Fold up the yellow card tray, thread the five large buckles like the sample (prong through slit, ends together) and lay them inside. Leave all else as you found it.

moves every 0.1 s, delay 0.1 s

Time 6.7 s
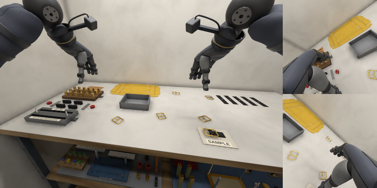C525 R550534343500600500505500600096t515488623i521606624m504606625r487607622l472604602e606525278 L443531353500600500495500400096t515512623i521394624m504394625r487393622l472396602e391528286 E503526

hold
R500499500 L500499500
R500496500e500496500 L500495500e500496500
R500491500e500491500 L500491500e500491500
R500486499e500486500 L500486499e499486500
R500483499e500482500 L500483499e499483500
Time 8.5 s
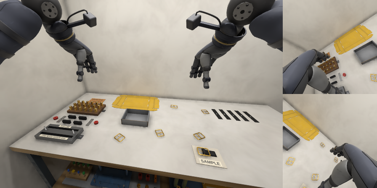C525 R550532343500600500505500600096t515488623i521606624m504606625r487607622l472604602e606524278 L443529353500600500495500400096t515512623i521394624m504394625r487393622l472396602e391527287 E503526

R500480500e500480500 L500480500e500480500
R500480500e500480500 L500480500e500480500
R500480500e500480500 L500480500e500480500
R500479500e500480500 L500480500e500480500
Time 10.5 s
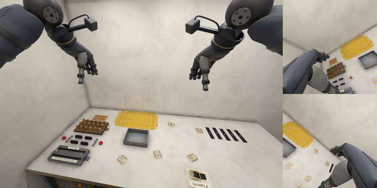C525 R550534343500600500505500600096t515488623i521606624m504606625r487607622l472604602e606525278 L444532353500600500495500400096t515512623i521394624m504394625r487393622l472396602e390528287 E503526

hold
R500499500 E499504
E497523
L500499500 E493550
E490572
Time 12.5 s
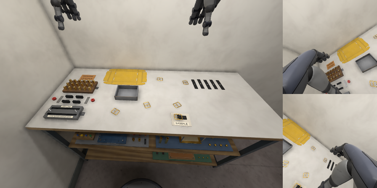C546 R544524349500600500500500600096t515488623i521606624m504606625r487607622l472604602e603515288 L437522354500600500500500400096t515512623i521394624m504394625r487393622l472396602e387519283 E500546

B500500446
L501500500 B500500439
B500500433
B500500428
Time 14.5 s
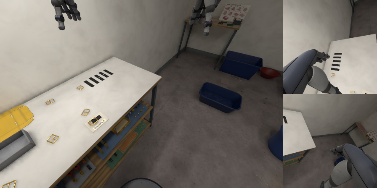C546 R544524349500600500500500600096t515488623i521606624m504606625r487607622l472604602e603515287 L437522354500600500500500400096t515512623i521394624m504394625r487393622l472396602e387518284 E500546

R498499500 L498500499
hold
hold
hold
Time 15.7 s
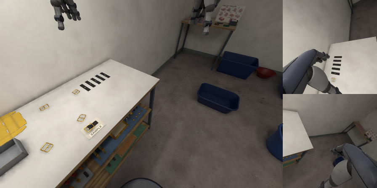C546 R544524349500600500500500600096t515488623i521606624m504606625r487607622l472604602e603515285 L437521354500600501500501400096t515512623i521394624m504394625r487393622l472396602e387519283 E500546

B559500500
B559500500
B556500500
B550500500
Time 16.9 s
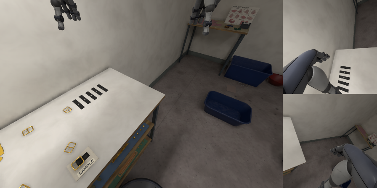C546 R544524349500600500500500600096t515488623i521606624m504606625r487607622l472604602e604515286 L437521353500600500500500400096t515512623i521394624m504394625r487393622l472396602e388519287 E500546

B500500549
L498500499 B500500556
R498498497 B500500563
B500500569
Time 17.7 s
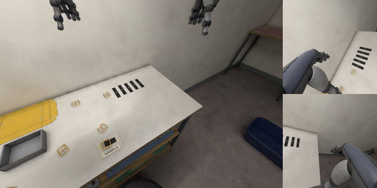C546 R543524349500600500500500600096t515488623i521606624m504606625r487607622l472604602e605515283 L437522353500600500500500400096t515512623i521394624m504394625r487393622l472396602e389519287 E500546

B500500580
B500500578
R500500500 B500500575
B500500570
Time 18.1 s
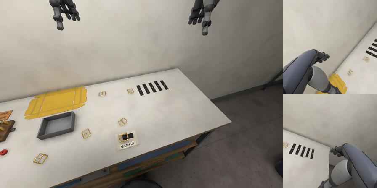C546 R543524349500600500500500600096t515488623i521606624m504606625r487607622l472604602e605515283 L437522353500600500500500400096t515512623i521394624m504394625r487393622l472396602e389519287 E500546

R501500500 B500500564
B500500557
B500500550
B500500541
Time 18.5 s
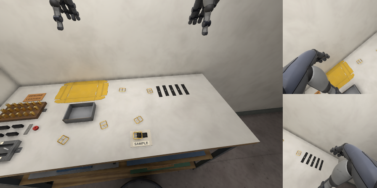C546 R543524349500600500500500600096t515488623i521606624m504606625r487607622l472604602e604515284 L437522353500600500500500400096t515512623i521394624m504394625r487393622l472396602e389519286 E500546

R502500499 L502500500 B500500532
B500500522
B500500511
R502500500 L503499500
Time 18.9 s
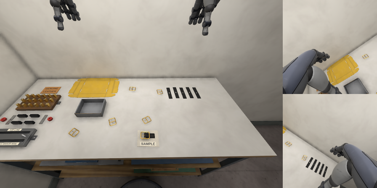C546 R544524349500600500500500600096t515488623i521606624m504606625r487607622l472604602e604515286 L437522353500600500500500400096t515512623i521394624m504394625r487393622l472396602e388519285 E500546

hold
R502500500
hold
L499500500
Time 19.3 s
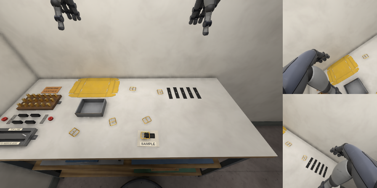C546 R544524349500600500500500600096t515488623i521606624m504606625r487607622l472604602e603515286 L437522353500600500500500400096t515512623i521394624m504394625r487393622l472396602e387519284 E500546

hold
hold
hold
hold
Li499500500m500507500r500502500
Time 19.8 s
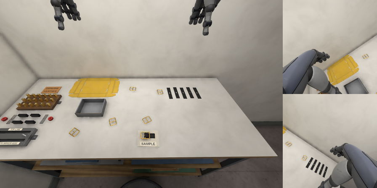C546 R544524349500600500500500600096t515488623i521606624m504606625r487607622l472604602e603515286 L437522353500600500500500400096t515512623i521394624m504394625r487393622l472396602e388519284 E500546

Li497500500m500533494r500520501l501508504
Li495500500m501555473r501551487l503537506
Lm502549457r502561457l507561486
Li497500500m502526462r502540448l506552460
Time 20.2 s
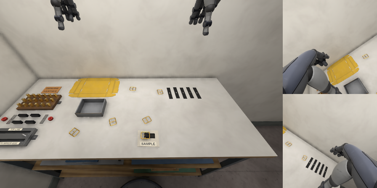C546 R544524349500600500500500600096t515488623i521606624m504606625r487607622l472604602e603515286 L437522353500600500500500400085t515512623i518395624m504430617r488420621l473410608e388519284 E500546

Lm501508479r502514464l504525456
Lm500503492
Lm500500495r500500498
Lr500500498l501500498
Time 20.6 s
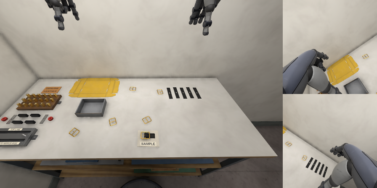C546 R544524349500600500500500600096t515488623i521606624m504606625r487607622l472604602e603515286 L437522353500600500500500400071t515512623i515395624m506457578r490461570l479462564e387519284 E500546

Ri499500500m500493500r500499500 Lr500500498l501500498
Ri497500500m500467494r500480501l501492504 Lm500500499r500500498
Ri495500500m501445473r501448487l503463506
Ri495500500m502450457r502438457l507439486 Lr500499499l500500499
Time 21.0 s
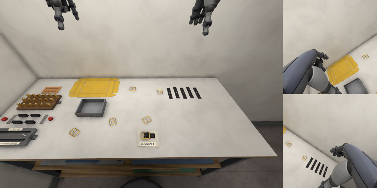C546 R544524349500600500500500600096t515488623i520606624m504593625r487601622l472602603e603515286 L437522353500600500500500400072t515512623i515395624m506456575r490461568l479462561e387519284 E500546

Rm502474462r502460448l506448460
Rr502488462l504475456 Lr500499499
Rm500498493r501499488l500497472 Ll500499499
Rm500500494r500500498l500500492
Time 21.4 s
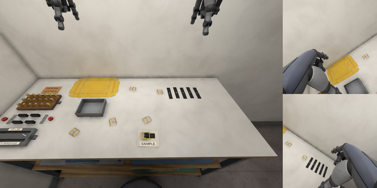C546 R544524349500600500500500600072t515488623i515605624m506544580r490540571l479538571e603515286 L437522353500600500500500400072t515512623i515395624m506456574r490460567l479462561e388519284 E500546

Rr500500498l501500498
Rr500500497l500500498
R498501500500500502500l500500498
R495502501499501504500
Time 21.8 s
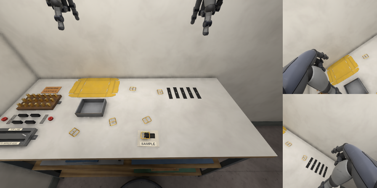C546 R544524349500600500500500600072t515488623i515605624m506544574r490540568l479538561e603515286 L437522353500600500500500400072t515512623i515395624m506456574r490459566l479461560e387519284 E500546

R492503501498501506500l500501499
R488504502498502509500e500502501
R485506502498503512500e501503501
R482506502496504514500e501504502
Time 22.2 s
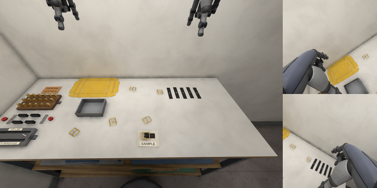C546 R540525349491600498502503600072t515488623i515605624m506544574r490540567l478539560e603516287 L437522353500600500500500400072t515512623i515395624m506456574r490459566l479461560e387519284 E500546

R479506501495504517500e501506503
R476506502493505520500e501507503
R474506502492506522500e501508503
R473504501490508524500e501509504
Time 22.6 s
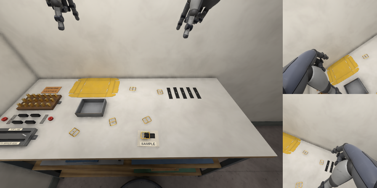C546 R530528350466594492507511599072t515488623i515605624m506544574r490540567l478539559e603519288 L437522353500600500500500400072t515512623i515395624m506456574r490459566l479461560e387519284 E500546

R472502501487510527500e501510505
R471499502485511529500e501509504
R471497502482512531500e501510504
R472494503479513532500e501513505
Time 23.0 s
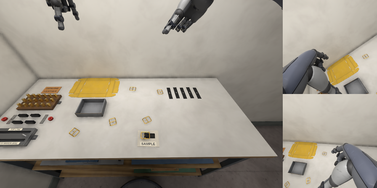C546 R516528350431571484512533594072t515488623i515605624m506544574r490540567l478539559e604522290 L437522353500600500500500400072t515512623i515395624m506456574r490459566l479461560e387519284 E500546

R474491505476514533500e501514505
R477489508472515535500e501513505
R482487511468516536500e502514504
R486486513464516536500e502516504
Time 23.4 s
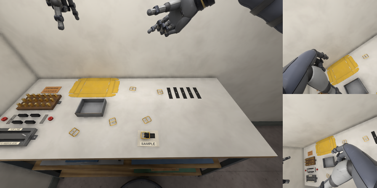C546 R504523352404522484504569573072t515488623i515605624m506544574r490540567l478539559e604528292 L437522353500600500500500400072t515512623i515395624m506456574r490459566l479461560e388519284 E500546

R490486515461515536500e501515504
R495488517458515536500e501516504
R499491520454514537500e502517503
R503493521451512537500e501515503
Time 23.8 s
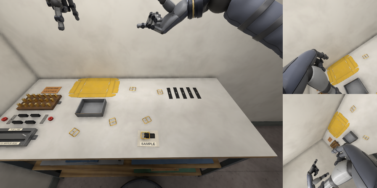C546 R499515360406467512471592526072t515488623i515605624m506544574r490540567l478539559e604534294 L437522353500600500500500400072t515512623i515395624m506456574r490459566l479461560e387519284 E500546

R506498523449510537500e501515502
R509504524447508537500
R510511525445507538500
R512516525444507538500
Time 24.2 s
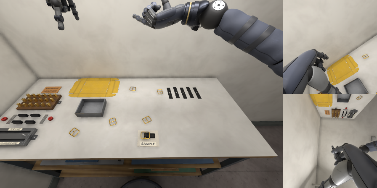C546 R503513372437451560425560471072t515488623i515605624m506544574r490540567l478539559e605540295 L437522353500600500500500400072t515512623i515395624m506456574r490459566l479461560e388519284 E500546

R512523526443507538500
R512529527444507538500
R509534527446508538500
R506537528448511537500
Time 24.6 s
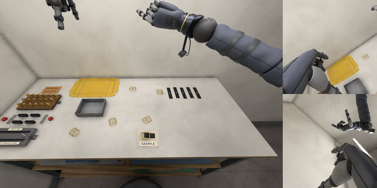C546 R509524385464492593410477464072t515488623i515605624m506544574r490540567l478539559e604546296 L437522353500600500500500400072t515512623i515395624m506456574r490459566l479461560e388519284 E500546

R503540528450514536500e488507509 Le500499500
R502543527452516534500e485502511 Le500499500
R501544525456519532500e482499512 Le500499500
R501545521459522530500e480498512 Le500500500
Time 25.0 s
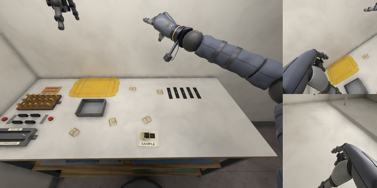C546 R511544397471546584437425520072t515488623i515605624m506544574r490540567l478539559e599550300 L437522353500600500500500400072t515512623i515395624m506456574r490459566l479461560e388519284 E500546

R501545516462525529500e479497512
R503544512465527527500e479497511
R505543508469528524500e478497511
R508542503473529521500e481499509
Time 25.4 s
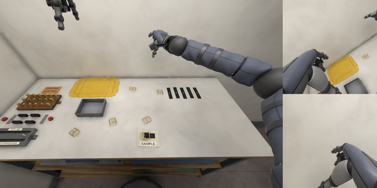C546 R512565404469576557488437577072t515488623i515605624m506544574r490540567l478539559e591549305 L437522353500600500500500400072t515512623i515395624m506456574r490459566l479461560e388518284 E500546

R510541500476531519500e481499508
R511539497479532516500e481499507
R512538494483531513500e481501507
R514534492486531510500e482501506
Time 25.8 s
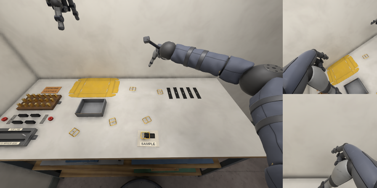C546 R515584403467585541541473587072t515488623i515605624m506544574r490540567l478539559e582549308 L437522353500600500500500400072t515512623i515395624m506456574r490459566l479461560e387519284 E500546

R515530490488530508500e482502506
R514526489491528506500e484505505
R514524488493527504500e485505505
R512520487494525503500e485503504
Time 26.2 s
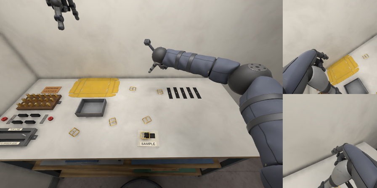C546 R522598399473588539577495563072t515488623i515605624m506544574r490540567l478539559e576551310 L437522353500600500500500400072t515512623i515395624m506456574r490459566l479461560e388519284 E500546

R511516487496522501500e486503504
R510513487497520500500e488502503
R509510488498517500500e489502503
R508508490499514499500e491502502
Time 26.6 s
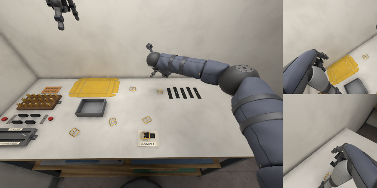C546 R527605394484590541594501533072t515488623i515605624m506544574r490540567l478539559e570552312 L437522353500600500500500400072t515512623i515395624m506456574r490459566l479461560e388519284 E500546

R506506491499512499500e493501501
R505504493499510499500
R504503495500507499500
R502502497500504500500
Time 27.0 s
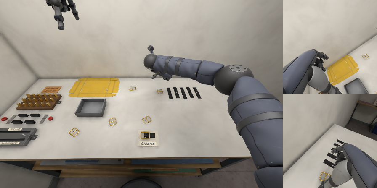C546 R531608390493591542599500515072t515488623i515605624m506544574r490540567l478539559e567552312 L437521353500600500500500400072t515512623i515395624m506456574r490459566l479461560e388518284 E500546

hold
hold
hold
hold
R500499500t500502500i500496501 L505508506500500497500t500498500i500505501
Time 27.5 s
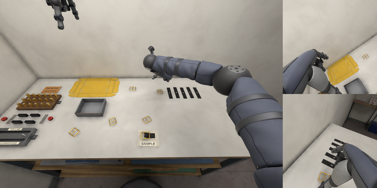C546 R531608389495591542599500511072t515488623i515605624m506544574r490540567l478539559e566553313 L437521353500600500500500400072t515512623i515395624m506456574r490459566l479461560e388518284 E500546

Rt500510501i500484501 L512519512500501494500t500490501i500514501
R500505500t500513501i500483497 L518534519500501493500t500487501i500516497
R500513500t500513499i500487493 L521546524500501493500t500487498i500513492
R500517500500500499500t500512492i501487483 L523553525500501494500t500488492i501513483e501524512
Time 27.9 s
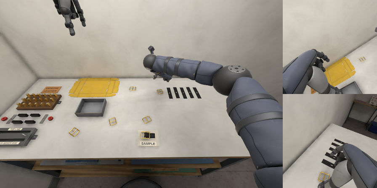C546 R531609389495591542599500511055t515497624i515590624m506544574r490540567l478539559e566553313 L442529358507600500499500400056t515503624i515409624m506456574r490459566l479461560e388523287 E500546

R500516500t500514484i501490487 L523554524500501494500t500486484i501510486e502523511
R500516500t500510485i500497493 L522553523500501494500t500490485i500503492e504525512
R501515500t500504492i500499498 L522553522500501494500t500495491i500502498e506525512
R500515500t500501499i500500499 L522554523501500494500t499500500i500502500
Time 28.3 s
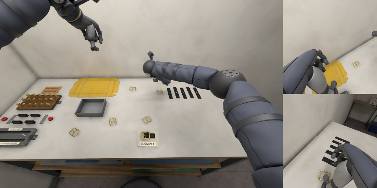C546 R531616389496591542599499512031t516514610i516577609m506544574r490540567l478539559e565557312 L452553369516599499498499400031t516486610i516423608m506456574r490459566l479461560e389534292 E500546

R500516500t500507500i501493497m500499498r500501498l501500499 L522555523501500494500t500496501i501507498m500500498r500500498l500500498
R500516500t500502499i500497499m500499500r500501499l501500500 L521554523500501494500t500497499i500502499m501500500r500501500l500500499
R500515499t501507497i501493498m500500498r500501498l500500498 L521554522500501495500t501493497i501505499m500500498r500500498l500500498
R500512499t500499498i499503501m500500501r500500501l500500501 L521555522500500495500t501500498i500497501m500500501r500500501l500500501e517525512
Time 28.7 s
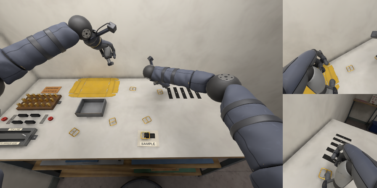C546 R531623389496591542599500511024t516519608i517573606m506543573r490540565l479539559e564561312 L462576379524597499496500400026t515482608i517427606m506456573r490460565l479461559e394546298 E500546

R500508500t500498499 L521555522500500494500i499496501
R500505500i499505501 L521554522501501494500t500503500i499496501
L520555521501501494500
L519555521500500494500
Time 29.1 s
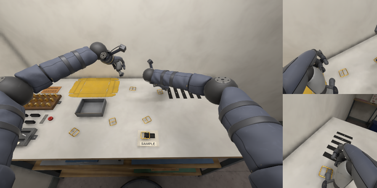C546 R531627389496591542599500511026t516518606i516576607m506543574r490540566l479539560e563563312 L472600388532595498495499400027t516482606i516424607m506456574r490460566l479461559e402558303 E500546

L518554520500500494500e530528508
L514545515501500495500
L509532510501500496500
L504516505
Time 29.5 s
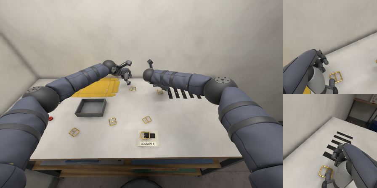C546 R531627389496591542599500511027t516518606i516576607m506543574r490540566l479539560e563563312 L479623396540592497494499400028t516482606i516424608m506456574r490460566l479461559e414570306 E500546

R500499499
hold
L499499500500500500500
hold
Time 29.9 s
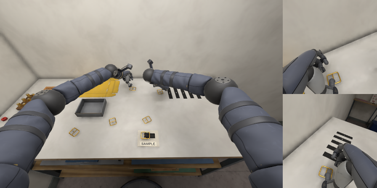C546 R531627389496591542599500511027t516518606i516576607m506543574r490540566l479539560e563563312 L481627398542591498494500400028t516482606i516424608m506456574r490460566l479461559e417573307 E500546

hold
R500514500500498500500 L500514500500503500500
R500527500500497500500e497511498 L500527499500505500500
R500530500 L500530499
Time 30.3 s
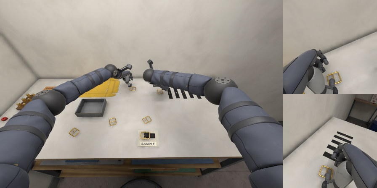C546 R531629389495591542599500512027t516518606i516576607m506543574r490540566l479539560e563564312 L480629398542591497492500400028t516482606i516424608m506456574r490460566l479461559e418574307 E500546

R500523500500499500500 L500523500
R500517499 L500517500
R499511499 L500510500
R500507500 L500507500
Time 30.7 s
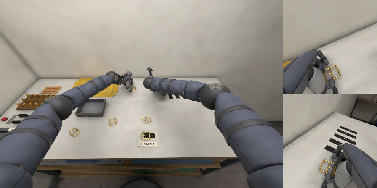C546 R531640389494591542599499515027t516518606i516576607m506543574r490540566l479539560e561570311 L481640397542591495490500401028t516482606i516424608m506456574r490460566l479461559e421580306 E500546

R500505500 L500505500
hold
hold
hold
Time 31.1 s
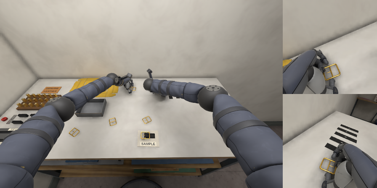C546 R531643389494591542599499515027t516518606i516576607m506543574r490540566l479539560e560571311 L480643397542591496490500401028t516482606i516424608m506456574r490460566l479461559e422581305 E500546

hold
R500501500 L500501500
R500502500 L500502500
hold
hold
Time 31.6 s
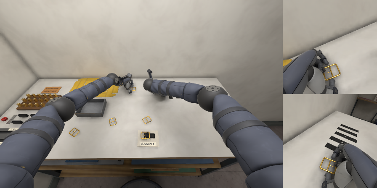C546 R531643389494591542599499515027t516518606i516576607m506543574r490540566l479539560e560572311 L480643398542591496490500401028t516483606i516424607m506456574r490460566l479461559e423581306 E500546

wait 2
Rt501505500i501495500 Lt501495500i501505500
R500501500
Ri501495500 Li500505500
Rt500502500i500495500 L500501500i500505500
Ri500495500 Lt499501500i499500500
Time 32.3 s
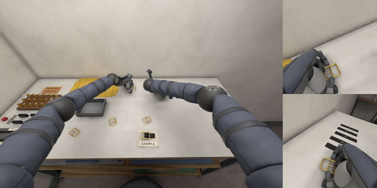C546 R531643389494591542599499515021t517522606i517572607m506543574r490540566l479539560e560572311 L480643398542591496490500401021t517479606i517429607m506456574r490460566l479461559e423582306 E500546

Rt499499499i500498499r500500499l500500499 Lt499500499i500502499m500500499r500500499
R500501500t500502499i501497498m500500498r500500497l500500498 Lt499497499i500504498m500500497r500500497l500500498
Rt500505499i501495498m500500497l500500497 Lt500496499i501505498l501500497
Rm500500497r500500497 Lm500500497r500500497
